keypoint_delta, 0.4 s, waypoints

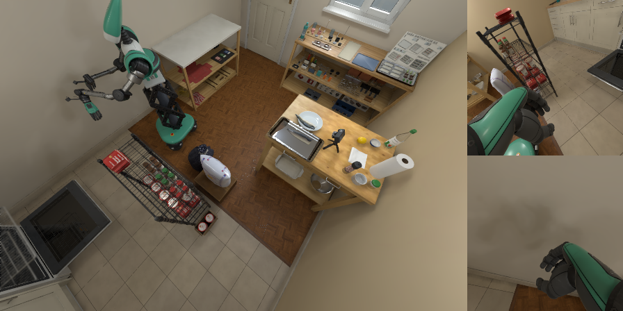R -1394 1147 1262, -28 96 -8, -63 -12 77, 20, tips 15 30 124, 21 64 126, 4 65 126, -13 64 122, -28 67 109. L -1230 1149 916, -21 97 -14, -66 -4 75, 24, tips 15 -27 124, 21 -66 125, 4 -67 125, -13 -67 121, -28 -69 109. Base. Camera 2077, 2 90 43, 100 -2 0

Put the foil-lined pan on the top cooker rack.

R499501499500500500500500500 L499501499500500500500500500 B460483497
